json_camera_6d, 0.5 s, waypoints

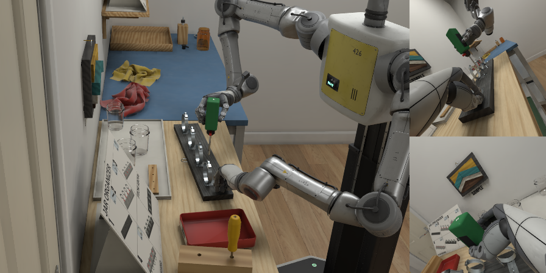R 23 -66 1791, -11 70 -70, -99 -10 6, 36, tips 14 23 134, 25 75 135, 7 76 136, -11 76 131. L 68 172 1723, -28 59 76, 39 79 -47, 0, tips 19 -54 132, 24 -62 136, 6 -49 131, -11 -55 131. Camera 968, 6 -89 -46
{"right": {"position": [0.023, -0.066, 1.791], "rotation": [0.026, -0.704, -0.710, -0.994, -0.096, 0.059], "gripper": 0.036, "thumb": [0.014, 0.023, 0.134], "index": [0.025, 0.075, 0.135], "middle": [0.007, 0.076, 0.136], "ring": [-0.011, 0.076, 0.131]}, "left": {"position": [0.068, 0.172, 1.723], "rotation": [0.875, -0.169, 0.454, 0.395, 0.792, -0.466], "gripper": 0.000, "thumb": [0.019, -0.054, 0.132], "index": [0.024, -0.062, 0.136], "middle": [0.006, -0.049, 0.131], "ring": [-0.011, -0.055, 0.131]}}

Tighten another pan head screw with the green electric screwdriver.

{"right": {"position": [0.019, -0.061, 1.807], "rotation": [0.019, -0.705, -0.709, -0.991, -0.106, 0.079], "gripper": 0.022, "thumb": [0.018, 0.053, 0.125], "index": [0.024, 0.059, 0.131], "middle": [0.006, 0.065, 0.132], "ring": [-0.012, 0.073, 0.130]}, "left": {"position": [0.069, 0.176, 1.725], "rotation": [0.880, -0.169, 0.444, 0.388, 0.794, -0.468], "gripper": 0.000, "thumb": [0.021, -0.075, 0.120], "index": [0.021, -0.042, 0.128], "middle": [0.006, -0.047, 0.131], "ring": [-0.011, -0.055, 0.131]}}
